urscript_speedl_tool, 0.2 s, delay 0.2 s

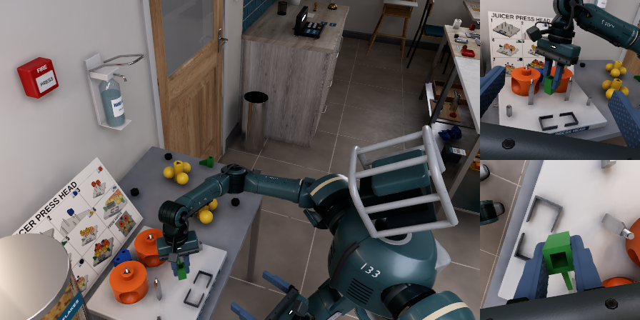R -133 920 636, 7 99 -14, -96 2 -29, 23. L 63 776 482, -76 7 64, 65 7 76, 110. Base. Camera 1078, 3 62 78, 100 -4 0

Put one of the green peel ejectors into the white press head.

speedl(in_tool([0.130, 0.135, 0.077, -0.05, -0.03, 0.14]), a=5) # right
rq_move(254) # right
speedl(in_tool([0.000, 0.000, 0.000, 0.00, 0.00, 0.00]), a=5) # left
rq_move(0) # left
set_base([0.000, 0.000, 0.00])
